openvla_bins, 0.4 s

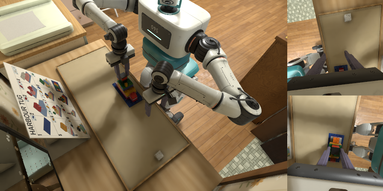R -110 -109 877, -3 54 84, 81 -48 33, 41. L 57 61 772, -3 54 84, -82 48 -33, 80. Base. Camera 816, 2 -54 -84

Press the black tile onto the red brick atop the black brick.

121 109 115 128 128 128 81 128 128 128 128 128 128 158 128 128 128
